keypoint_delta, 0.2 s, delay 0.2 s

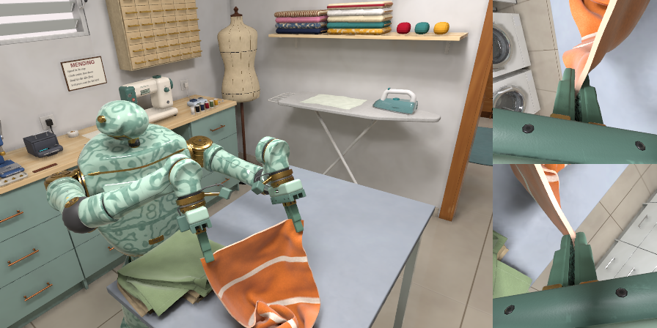R -119 542 631, 24 89 -39, 28 -44 -85, 3. L 106 544 732, 27 84 -47, -39 54 75, 3. Base. Camera 1598, -2 43 90, 100 5 0

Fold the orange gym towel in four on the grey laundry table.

R485477495507491481510492493 L479472514505499501504504508
